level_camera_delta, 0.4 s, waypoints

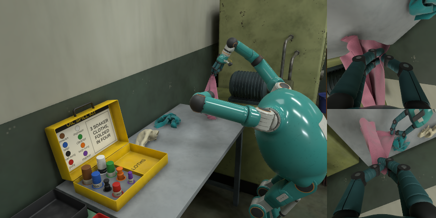R 331 448 1753, -45 88 13, -70 -26 -66, 0, tips 0 0 144, 12 -1 146, -12 5 147. L 221 657 1682, -12 58 81, -90 -41 16, 0, tips 0 3 145, 12 -2 147, -12 -4 147. Base. Camera 1643, -2 37 93, 100 6 0

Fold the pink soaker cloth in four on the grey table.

R507503494513477496500t500527480i500477485m500476485 L495484466484493514500t500470479i500527483m500527483 B500500500
